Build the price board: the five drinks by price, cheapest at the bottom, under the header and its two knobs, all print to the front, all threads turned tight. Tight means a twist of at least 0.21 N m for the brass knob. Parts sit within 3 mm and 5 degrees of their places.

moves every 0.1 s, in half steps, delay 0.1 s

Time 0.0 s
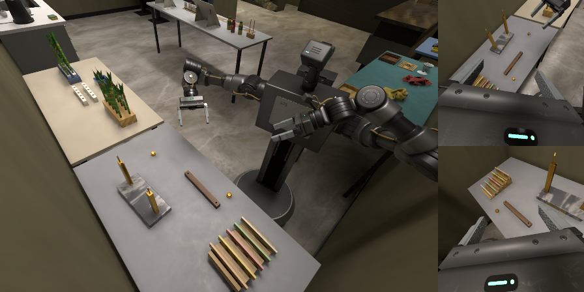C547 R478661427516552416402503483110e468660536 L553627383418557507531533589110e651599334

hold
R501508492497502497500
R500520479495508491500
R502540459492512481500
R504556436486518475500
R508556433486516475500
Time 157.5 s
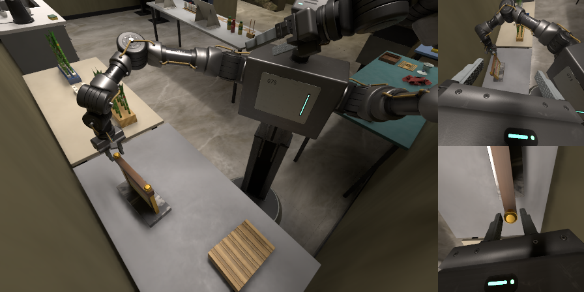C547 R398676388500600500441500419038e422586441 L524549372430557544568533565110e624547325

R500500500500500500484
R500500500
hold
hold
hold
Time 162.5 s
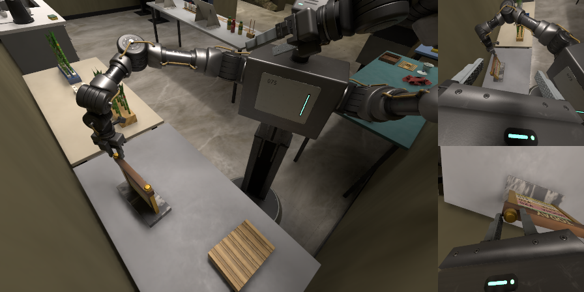C547 R398676388500600500600500491038e422588441 L524549372430557544568533565110e624547325

R500500500500382500500
R501500502500382500500
R502498499501380502500e500500500
R500500500500380503500
R500500500500382500500e498506501
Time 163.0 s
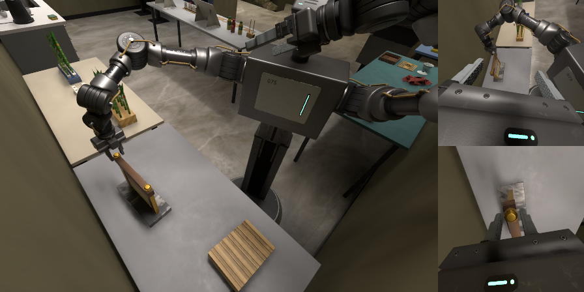C547 R398676388500600500557500582038e422586441 L524549372430557544568533565110e624547325

R500500500500382500500
R500500500500380500500
R501500502500380500500e500498500
R502498499500380500500
R500500500500380500500e500502503
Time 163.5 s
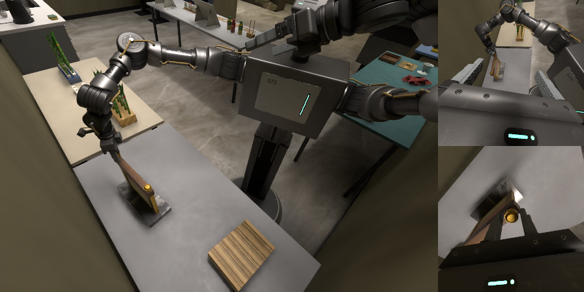C547 R398676388500600500458500591038e422586441 L524549372430557544568533565110e624547325

R500500500500380500500
R498500501500380500500e500502503
R500498500500380500500
R500500500500380500500e500502503
R502498499498380501500
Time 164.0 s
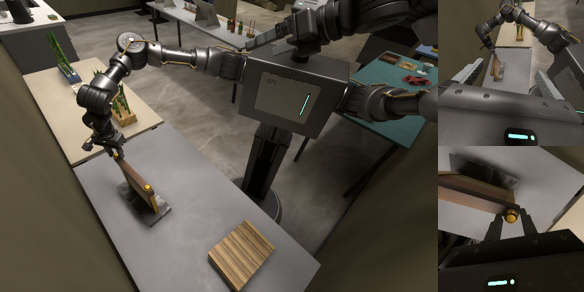C547 R398676388500600500400500509038e422586441 L524549372430557544568533565110e624547325

R501500502500382500500e500500503
R500498500500380500500e498506501
R500500500500390500500
R500500500500426500500
hold
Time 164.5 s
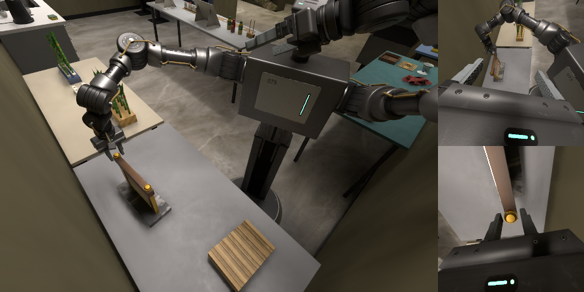C547 R398676388500600500438500421038e422586441 L524549372430557544568533565110e624547325

hold
R500500500500500500484
hold
hold
hold
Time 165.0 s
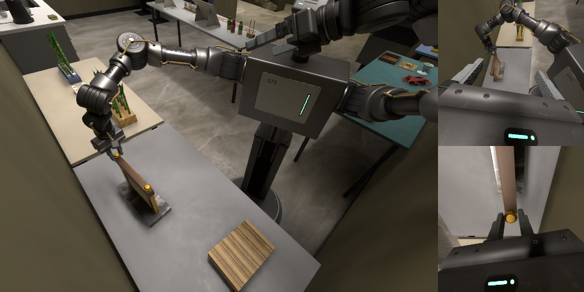C547 R398676388500600500443500418028e422586441 L525549372430557544568533565110e624547325

R500500500498508501500
R500500500498548501500
R500500500500590500493
R500500500500614500500
R500500500500618500500
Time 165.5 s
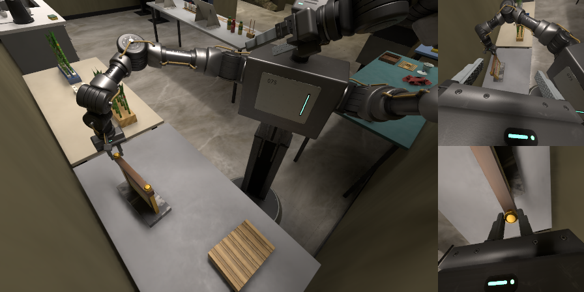C547 R398676388500600500415500447028e422587441 L524549372430557544568533565110e624547325

R500500500500618500500e498510501
R500500500500622500500
R502500499500622500500
R502500499500620500500e500502503
R502500499500618500500
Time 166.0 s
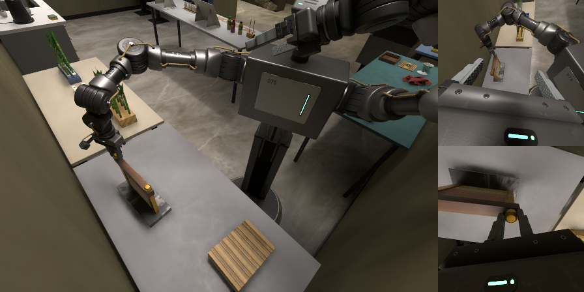C547 R398676388500600500412500547028e421591442 L524549372430557544568533565110e624547325

R502500499500618500500e500500500
R502500499499620498500e500498503
R502500499500620500500
R502500499500620500500e500502503
R502500499500620500500e501494502
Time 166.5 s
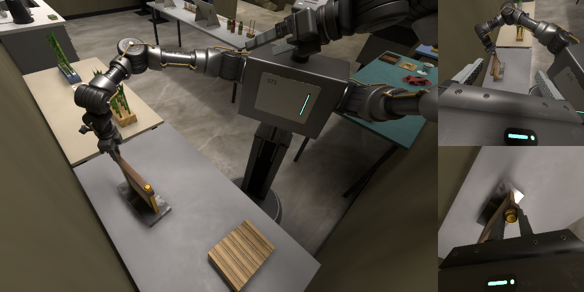C547 R398676388500600500496500600028e421591442 L524549372430557544568533565110e624547325

R502500499500620500500
R503500497500618500500e500500503
R503500497497620500500
R503500497497620500500e498504501
R503500497499620498500e500498500
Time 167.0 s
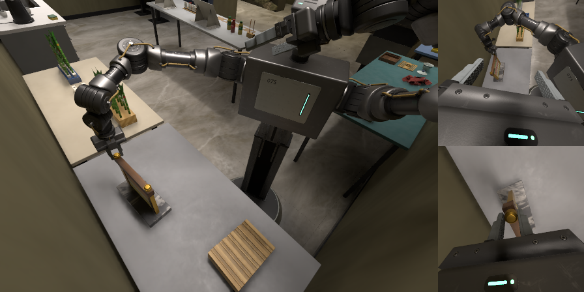C547 R398676388500600500585500553028e421591442 L524549372430557544568533565110e624547325

R502500499500620500500
R500500497500620500500e500502497
R500500497500618500500e502496499
R500500497500618500500
R500500497498618501504e500498500
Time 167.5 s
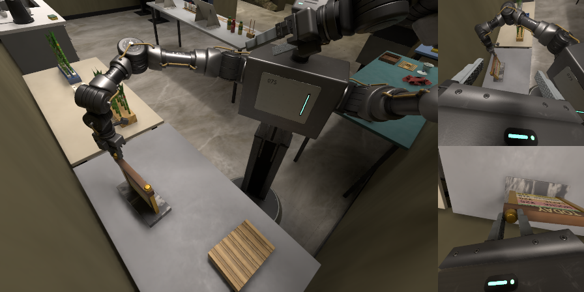C547 R398676388500600500589500453028e421591442 L525549372430557544568533565110e624547325

R500500497498622501500
R500500497498614501500e500498503
R500500497499574498500
hold
hold
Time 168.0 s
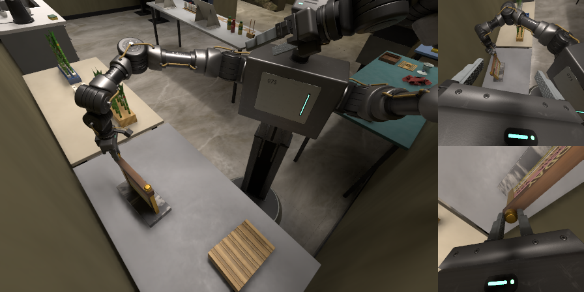C547 R398676388500600500524500403028e421591442 L525549372430557544568533565110e624547325

R500500497498500501500
hold
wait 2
R500500497500500500510
R500500497500492500500
R500500497499452498500
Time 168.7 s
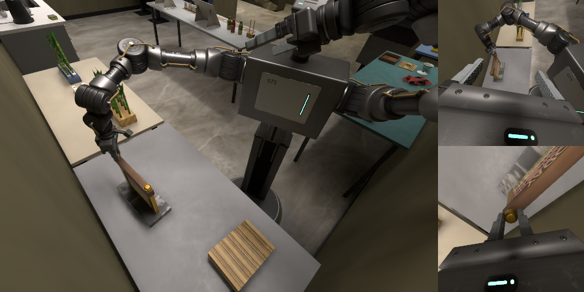C547 R398676388500600500523500403028e421591442 L524549372430557544568533565110e624547325

R500500497499408498500
R500500497500384500500
R502500499500380500500e503484500
R500500500500380500500
R500498503500380500500
